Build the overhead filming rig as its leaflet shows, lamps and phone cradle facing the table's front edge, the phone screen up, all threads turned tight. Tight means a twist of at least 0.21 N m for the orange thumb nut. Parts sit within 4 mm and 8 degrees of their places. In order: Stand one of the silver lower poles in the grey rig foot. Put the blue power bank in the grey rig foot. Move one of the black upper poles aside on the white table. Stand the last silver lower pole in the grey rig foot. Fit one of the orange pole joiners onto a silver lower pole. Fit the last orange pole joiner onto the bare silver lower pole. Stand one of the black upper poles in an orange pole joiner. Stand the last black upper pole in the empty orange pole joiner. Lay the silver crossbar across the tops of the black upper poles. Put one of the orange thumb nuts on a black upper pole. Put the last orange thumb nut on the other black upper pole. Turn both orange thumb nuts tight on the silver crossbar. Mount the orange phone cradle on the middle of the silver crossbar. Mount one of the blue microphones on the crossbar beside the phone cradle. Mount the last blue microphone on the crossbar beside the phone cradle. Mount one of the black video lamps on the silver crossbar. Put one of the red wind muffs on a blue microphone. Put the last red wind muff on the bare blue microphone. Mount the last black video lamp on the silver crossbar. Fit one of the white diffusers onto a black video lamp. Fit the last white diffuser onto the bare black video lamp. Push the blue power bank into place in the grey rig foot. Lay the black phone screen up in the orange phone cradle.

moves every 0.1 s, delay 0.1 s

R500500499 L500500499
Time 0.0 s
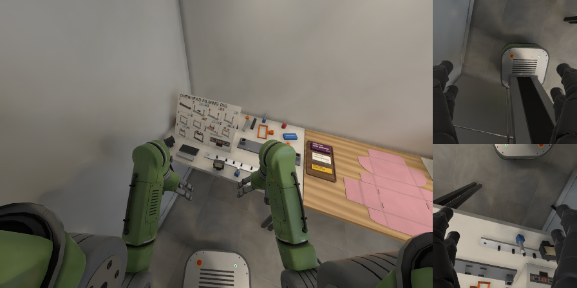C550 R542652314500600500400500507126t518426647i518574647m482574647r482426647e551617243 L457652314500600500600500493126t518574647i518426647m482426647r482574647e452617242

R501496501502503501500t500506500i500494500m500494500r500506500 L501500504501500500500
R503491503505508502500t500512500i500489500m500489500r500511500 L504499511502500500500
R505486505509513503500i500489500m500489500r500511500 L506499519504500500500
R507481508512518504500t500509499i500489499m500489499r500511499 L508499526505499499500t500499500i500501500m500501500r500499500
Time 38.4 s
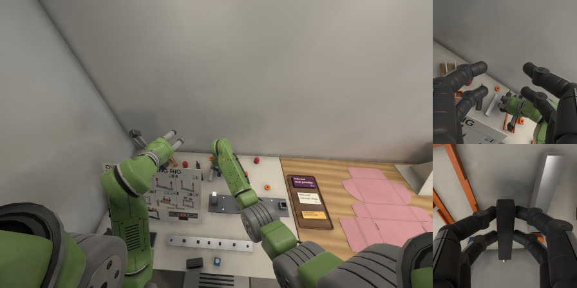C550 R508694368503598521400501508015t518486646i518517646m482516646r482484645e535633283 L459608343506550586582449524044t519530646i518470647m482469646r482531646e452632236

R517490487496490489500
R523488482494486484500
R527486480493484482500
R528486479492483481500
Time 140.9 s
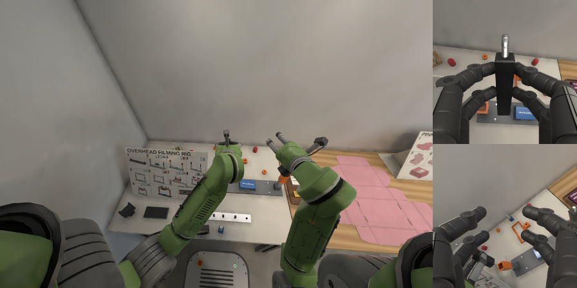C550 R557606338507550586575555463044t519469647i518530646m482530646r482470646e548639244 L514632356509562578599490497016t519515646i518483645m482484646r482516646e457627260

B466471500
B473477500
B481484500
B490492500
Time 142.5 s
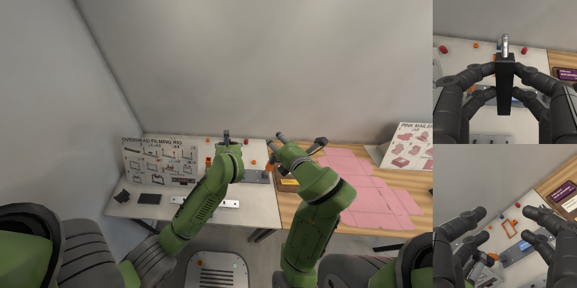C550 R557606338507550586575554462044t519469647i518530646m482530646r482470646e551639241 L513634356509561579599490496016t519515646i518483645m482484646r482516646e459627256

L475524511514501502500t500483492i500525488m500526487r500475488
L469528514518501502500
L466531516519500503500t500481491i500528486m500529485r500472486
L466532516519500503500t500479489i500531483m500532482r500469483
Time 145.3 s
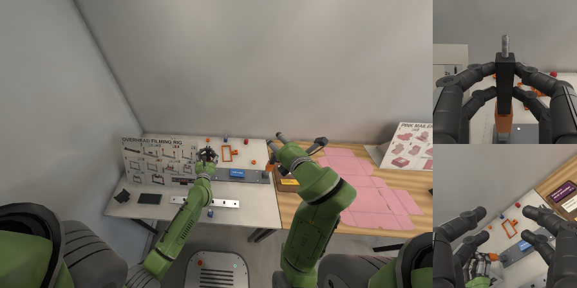C550 R557606338507550586575554462044t519469647i518530646m482530646r482470646e551639241 L491661370508521598600501492016t519516646i518484645m482484645r482516646e448643242

L499508499
L500510499
L500510499
L500509499
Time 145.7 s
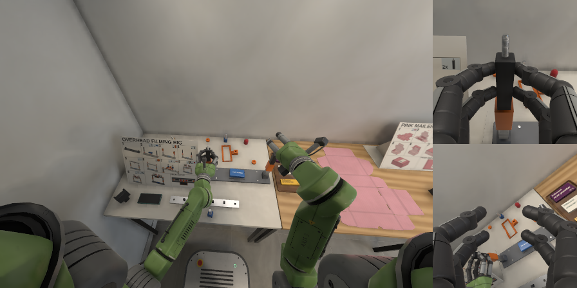C550 R557606338507550586575554462044t519469647i518530646m482530646r482470646e551639241 L491665370508520598600501492016t519516646i518484645m482484645r482516646e448644242

L499508499t500488495i500517493m500518492r500482492
Lt500496498i500506498m500506498r500493498
Lt500501500i500499500m500499500r500501500
Lt500501500i500499500m500499500r500501500
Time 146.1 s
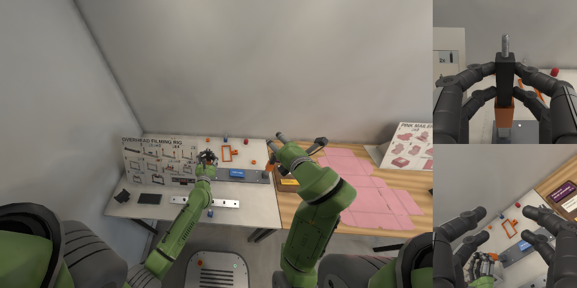C550 R557606338507550586575555462044t519469647i518530646m482530646r482470646e551639241 L491667370508520598600501492018t519517646i518482646m482483646r482517646e448644242

Lt500502500i500499500m500499500r500502500
Lt500502500i500498500m500498500r500502500
Lt500505500i500495500m500495500r500505500
Lt500505500i500494500m500494500r500505500
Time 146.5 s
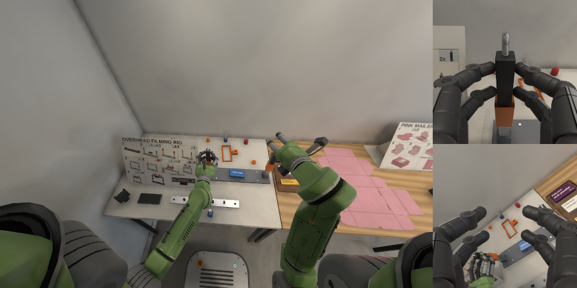C550 R557606338507550586575554462044t519469647i518530646m482530646r482470646e551639241 L490668370508521598600501492024t519520646i518480646m482480646r482520646e448644242

Li500496500
Li500498501m500498501
L500498498t500501501m500499501
L500493494
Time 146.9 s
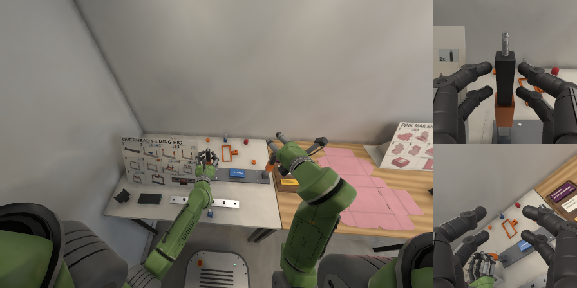C550 R557606338507550586575554462044t519469647i518530646m482530646r482470646e551639241 L490668370508521598600501492032t519524646i518476646m482476646r482524646e448644242

L499487489t500501500r500501500
L498481484500500499500
L498478480499499498500t500502500i500498500m500498500r500503500
L499483479496497496500t500508500i500492500m500492500r500508500
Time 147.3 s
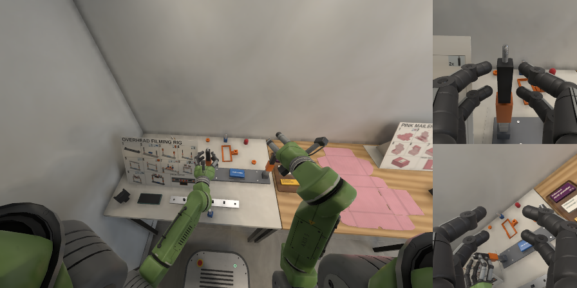C550 R557606338507550586575555462044t519469647i518530646m482530646r482470646e551639241 L490660363508521597600500492033t519525646i518475647m482475647r482525646e444641237

L499493481493495493500t500510500i500490500m500490500r500510500
L498504484489493490500
L498512486486492488500
L499515488485491486500
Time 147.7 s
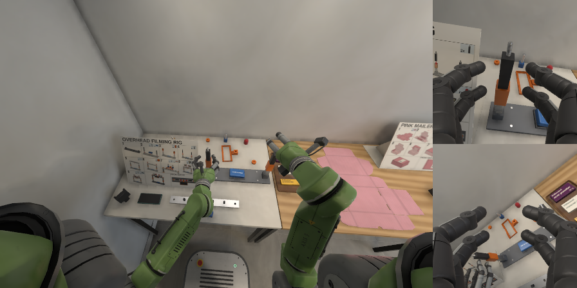C550 R557606338507550586575555463044t519469647i518530646m482530646r482470646e551639241 L489660357503533594599488501051t519534646i518467647m482466647r482534646e442639236

L498516488484490485500
L498517487483490485500
L498517487484490486500
L498518487484489486500
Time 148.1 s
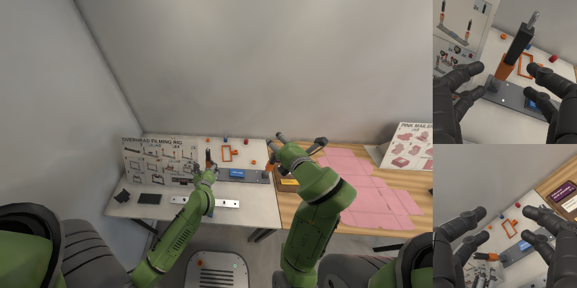C550 R557606338507550586575554462044t519469647i518530646m482530646r482470646e551639241 L488670350500556583592467523053t519535646i518466647m482466647r482535646e442638237

L497517488484489487500
L497517488484488488500
L498517488484487488500
L498518487484486489500
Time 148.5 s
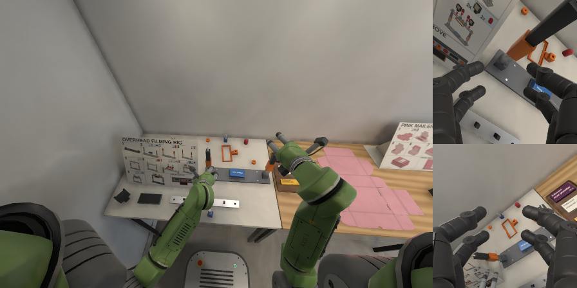C550 R557606338507550586575554462044t519469647i518530646m482530646r482470646e551639241 L487678345498574567578459547053t519535646i518466647m482466647r482535646e445637239

L498517488485486490500
L498518488485485491500
L498518488485484492500
L497518487484484493500
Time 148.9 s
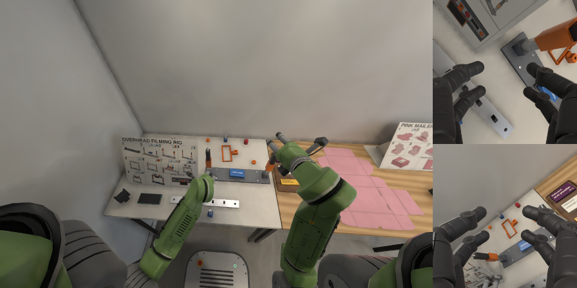C550 R557606338507550586575554462044t519469647i518530646m482530646r482470646e551639241 L486686339497588548559463572053t519535646i518466647m482466647r482535646e448638243

L497517488484483494500
L498518488484483494500
L498518488484483495500
L497518488484483495500
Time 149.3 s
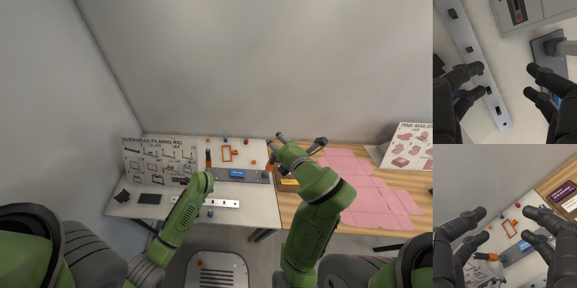C550 R557606338507550586575554462044t519469647i518530646m482530646r482470646e551639241 L485694334496596528538476589053t519535646i518466647m482466647r482535646e451638248

L497517489485483495500
L498515490487485496500
L498513491489488497500
L498509493493492498500
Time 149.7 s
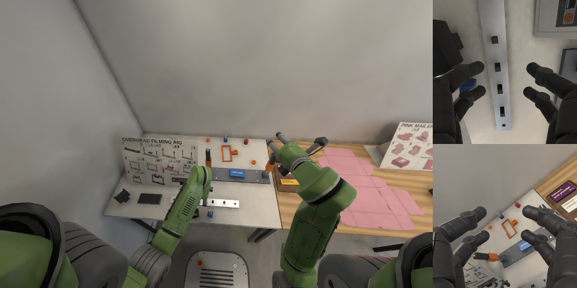C550 R557606338507550586575554462044t519469647i518530646m482530646r482470646e551639241 L484702328498600504512496599053t519535646i518466647m482466647r482535646e454638255

L499505496496495498500
hold
hold
L500499499500500500500
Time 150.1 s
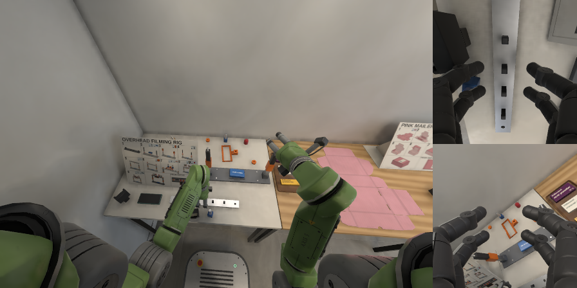C550 R557606338507550586575554462044t519469647i518530646m482530646r482470646e551639241 L484703327500600500508500600053t519535646i518466647m482466647r482535646e455638256

hold
L500501499
L500506499
L500512499
L499515499
